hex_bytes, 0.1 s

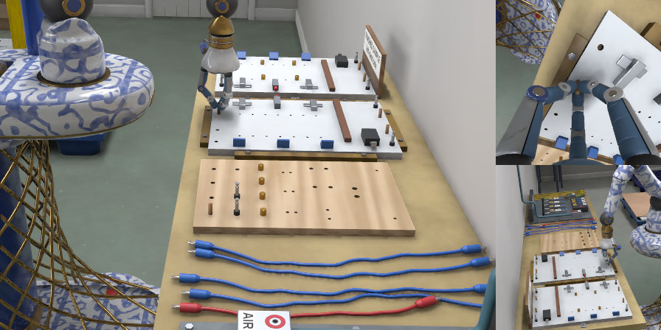R -55 635 1529, -2 100 0, 100 2 0, 2, tips 0 -11 146, 7 4 146, -8 4 146. Base. Camera 681, 1 47 88, 100 -2 0

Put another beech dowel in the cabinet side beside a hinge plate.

800800800800800800FE380078C83F88F85C859771855859800800800
